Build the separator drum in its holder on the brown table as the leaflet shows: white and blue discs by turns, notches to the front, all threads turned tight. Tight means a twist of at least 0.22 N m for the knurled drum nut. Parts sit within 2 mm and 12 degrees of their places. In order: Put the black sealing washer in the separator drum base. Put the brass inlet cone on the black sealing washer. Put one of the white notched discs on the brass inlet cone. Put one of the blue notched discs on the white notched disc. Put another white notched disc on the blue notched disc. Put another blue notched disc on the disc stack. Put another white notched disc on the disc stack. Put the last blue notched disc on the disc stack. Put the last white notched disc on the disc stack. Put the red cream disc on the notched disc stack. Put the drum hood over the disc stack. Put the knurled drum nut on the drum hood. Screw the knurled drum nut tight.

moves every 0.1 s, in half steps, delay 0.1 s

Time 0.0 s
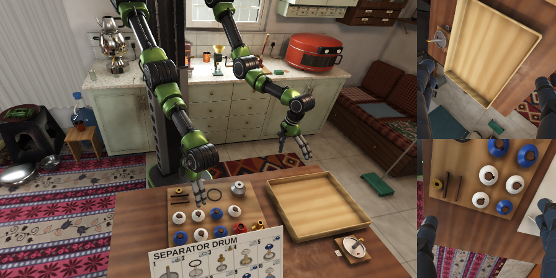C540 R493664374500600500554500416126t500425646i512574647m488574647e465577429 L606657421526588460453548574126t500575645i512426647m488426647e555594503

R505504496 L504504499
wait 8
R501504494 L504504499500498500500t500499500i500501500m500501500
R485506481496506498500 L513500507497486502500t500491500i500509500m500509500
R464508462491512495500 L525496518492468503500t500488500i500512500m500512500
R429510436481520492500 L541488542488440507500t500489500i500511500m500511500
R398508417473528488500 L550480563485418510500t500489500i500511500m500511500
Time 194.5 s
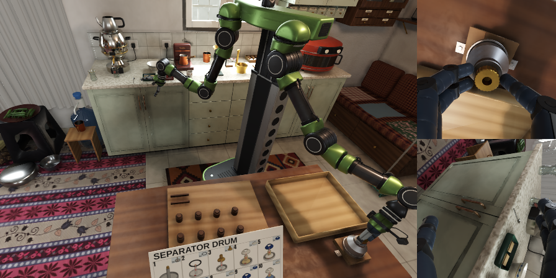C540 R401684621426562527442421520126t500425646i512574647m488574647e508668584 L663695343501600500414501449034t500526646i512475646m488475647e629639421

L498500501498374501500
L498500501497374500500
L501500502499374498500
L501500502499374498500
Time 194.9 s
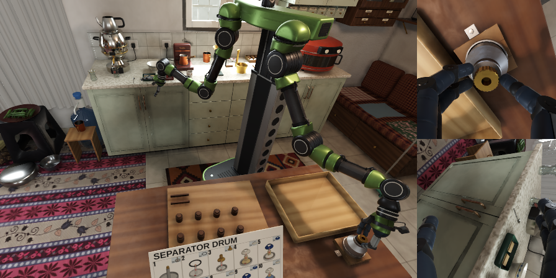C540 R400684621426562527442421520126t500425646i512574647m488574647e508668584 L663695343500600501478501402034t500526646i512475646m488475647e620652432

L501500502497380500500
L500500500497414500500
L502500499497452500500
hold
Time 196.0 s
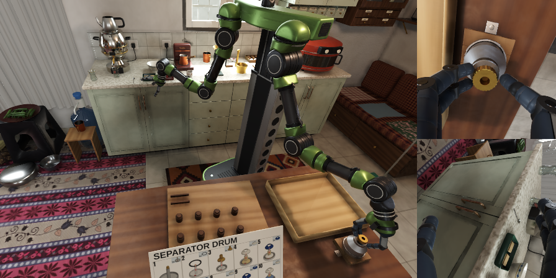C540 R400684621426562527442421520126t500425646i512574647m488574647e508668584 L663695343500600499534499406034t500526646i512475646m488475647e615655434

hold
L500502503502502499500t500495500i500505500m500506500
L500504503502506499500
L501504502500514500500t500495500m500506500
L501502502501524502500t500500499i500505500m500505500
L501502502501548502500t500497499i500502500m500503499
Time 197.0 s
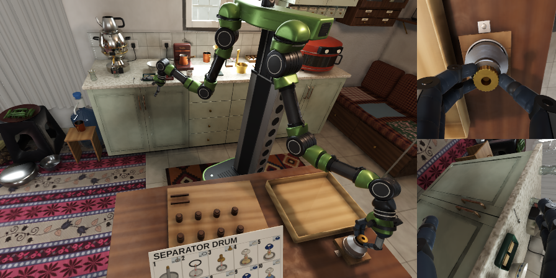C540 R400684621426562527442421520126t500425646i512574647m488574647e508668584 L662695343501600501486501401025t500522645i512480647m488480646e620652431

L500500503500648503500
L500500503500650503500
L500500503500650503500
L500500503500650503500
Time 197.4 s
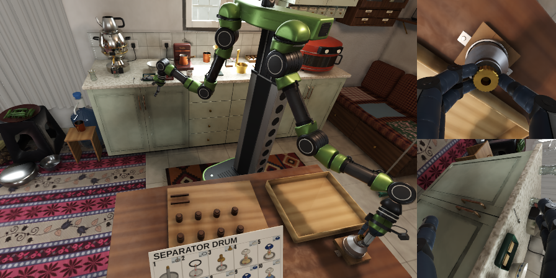C540 R400684622426562527442421520126t500425646i512574647m488574647e508668584 L662695343501600501417501444025t500522645i512480646m488480647e628640422

L500500503500642503500
L498500504502604503500
L498500504502558503500
hold
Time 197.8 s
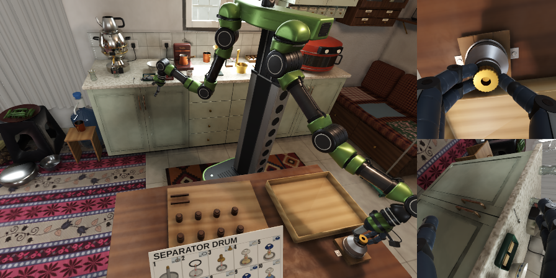C540 R400684621426562527442421520126t500425646i512574647m488574647e508668584 L662695343500600499400501508025t500522645i512480646m488480647e633627413

hold
hold
hold
L500500503500498500500t500496499i500504499m500504499
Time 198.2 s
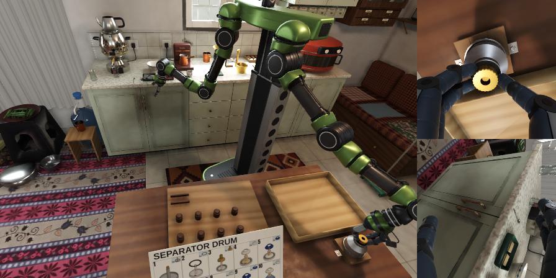C540 R401684621426562527442421520126t500425646i512574647m488574647e508668584 L662695343500600500402500518025t500521645i512479646m488480647e634623411

L501498502500490500500t500501500i500501500m500501500
L501498502499466498500t500502500i500499500m500499500
L501500502499438498500t500503500i500497500m500498500
L501502502499408498500t500503500i500496500m500497500
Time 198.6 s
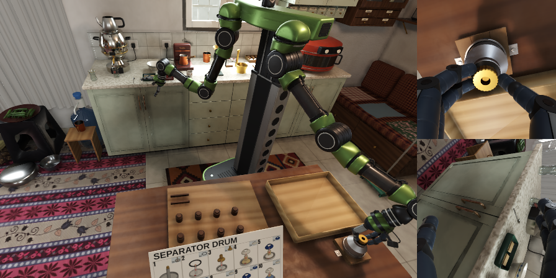C540 R401684621426562527442421520126t500425646i512574647m488574647e508668584 L662695343501600500400501502029t500524645i512478647m488478647e632629414

L501500502500390500500
L501500502498378501500
L500500503498374501500m500497500
L500500503498374501500m500498499
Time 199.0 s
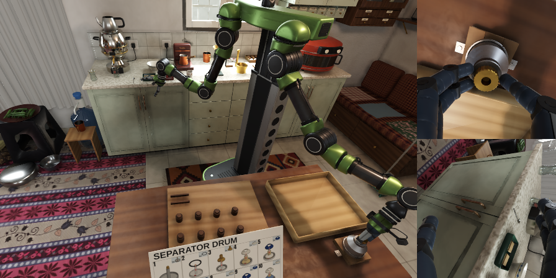C540 R401684621426562527442421520126t500425646i512574647m488574647e508668584 L663695343501600501414501449033t500526645i512475647m488476647e629639421

L498500501498374501500
L500500500497374500500
L500502500497374500500
L501502502499374498500
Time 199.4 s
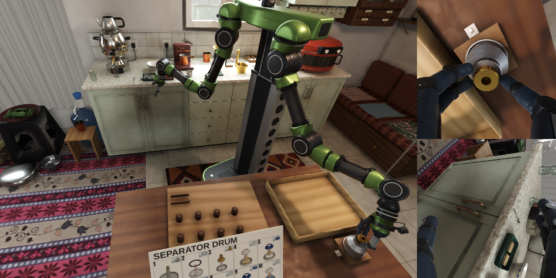C540 R400684621426562527442421520126t500425646i512574647m488574647e508668584 L662695343500600501470501405034t500526645i512475647m488474646e622650430

L501500502499380498500
L500500500499414498500
L502500499499452498500
L501502502
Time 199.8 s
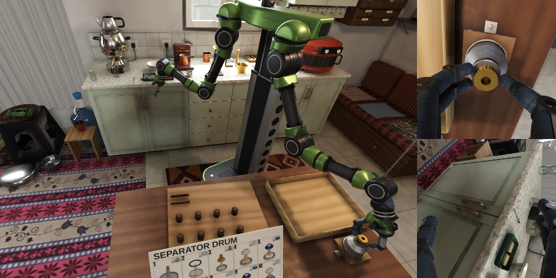C540 R400684621426562527442421520126t500425646i512574647m488574647e508668584 L663695343500600500530500405034t500526645i512475647m488474646e616655433

hold
hold
hold
L501500502500502500500t500495500i500506500m500505500
L501500502500506500500
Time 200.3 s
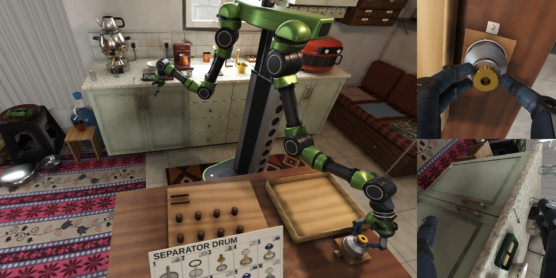C540 R400684621426562527442421520126t500425646i512574647m488574647e508668584 L663695343500600500534500406033t500525645i512475647m488475646e615655433

L501500502500514500500
L501502502500526500500t500501500i500502500m500505500
L501502502498548501500t500498499i500503499m500501500
L500502503498574501500t500494498i500506498m500503499
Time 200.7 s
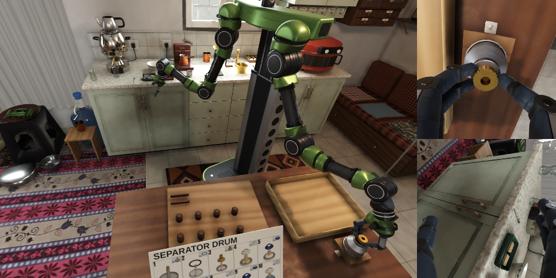C540 R400684621426562527442421520126t500425646i512574647m488574647e508668584 L663695343500600501525500403028t500523646i512479647m488479647e615655433

L500502503500604500500t500489497i500508497m500505498
L500502500500628500500t500489497m500506498
L500500500500644500500
L501500502500650503500i500507498
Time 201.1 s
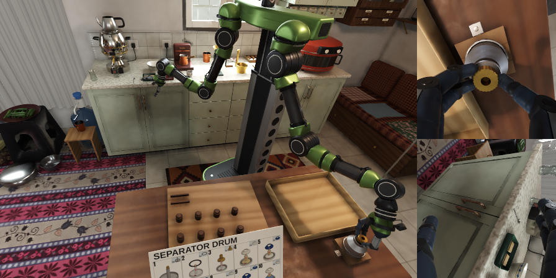C540 R400684621426562527442421520126t500425646i512574647m488574647e508668584 L662695343501600501468501405025t500522645i512480646m488480646e620652432

L500500503500650503500
L500500503500650503500
L500500503500650503500
L500500503500642503500
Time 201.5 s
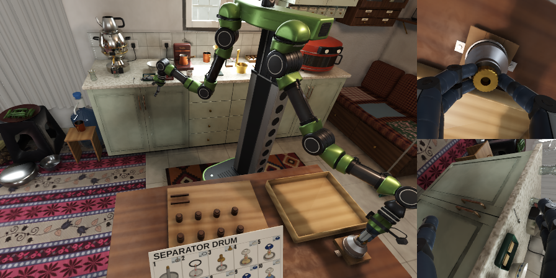C540 R400684622426562527442421520126t500425646i512574647m488574647e508668584 L662695343501600500407501462025t500522645i512480646m488480646e628641422

L498498504502604503500
hold
hold
hold
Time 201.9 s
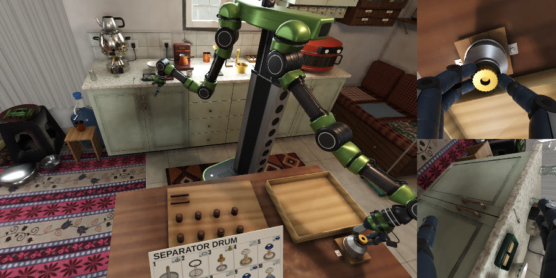C540 R401684621426562527442421520126t500425646i512574647m488574647e508668584 L662695343500600500401500516025t500522645i512479647m488479646e633625412

hold
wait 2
L502500503500498500500t500493498i500507498m500505499
L502500503498492501500t500498499i500502499m500502499
L502500503497468500500t500501500i500499500m500499500
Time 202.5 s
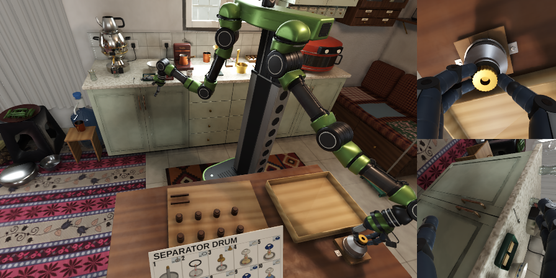C540 R401684621426562527442421520126t500425646i512574647m488574647e508668584 L662695343500600500401500517025t500521645i512479647m488479646e633624411

L501500502497438500500t500502500i500498500m500498500
L501500502500408500500t500503500i500496500m500497500
L501500502500388500500m500497500
L501502502498378501500t500502500m500498500
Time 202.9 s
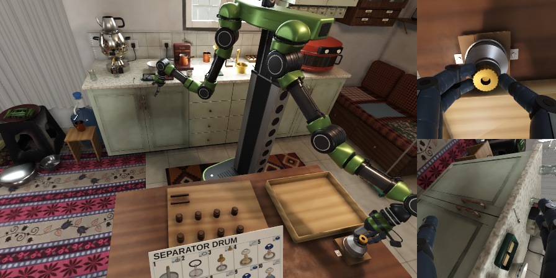C540 R400684621426562527442421520126t500425646i512574647m488574647e508668584 L662695343501600500402501481031t500525645i512476647m488477646e631636419

L501502502498374501500
L501500502498374501500
L500500500498374501500
L500500500498374501500
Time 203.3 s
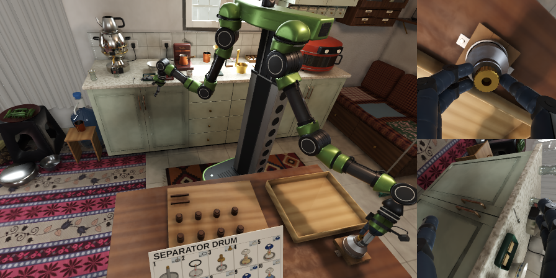C540 R401684621426562527442421520126t500425646i512574647m488574647e508668584 L663695343500600501438501421034t500526645i512475647m488475646e624648428

L498502501497374500500m500499500
L501500502499374498500t500501500
L501500502499380498500
L500500500497414500500
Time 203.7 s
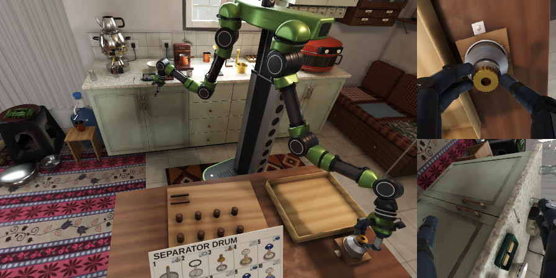C540 R400684621426562527442421520126t500425646i512574647m488574647e508668584 L663695343500600501496501400034t500526645i512475647m488475646e618653433

L500500500497452500500
L501502502
hold
hold
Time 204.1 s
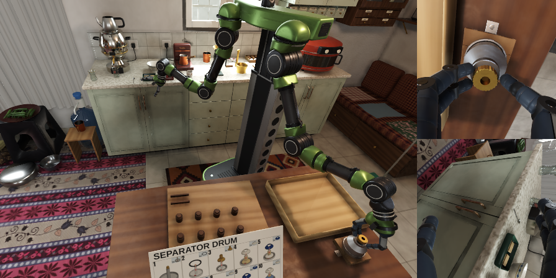C540 R400684621426562527442421520126t500425646i512574647m488574647e508668584 L663695343500600499534499406035t500527645i512475647m488474646e615655434

hold
L500500503502504499500t500495500i500505500m500505500
L498502501502506499500
L498502501502514499500i500505500
L501502502501526502500t500495500i500505500m500501500
